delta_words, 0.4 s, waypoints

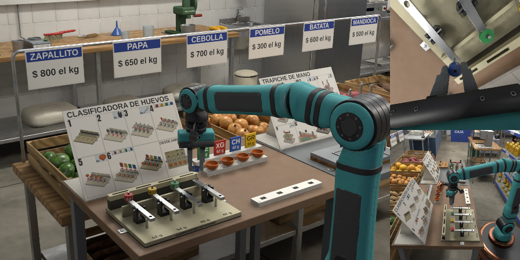R 4 658 1577, 0 100 0, -99 0 -14, 24. Camera 767, 0 32 95, 100 0 0

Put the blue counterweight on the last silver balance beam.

R right 1 down 5 near 7 ccw 1 close 10
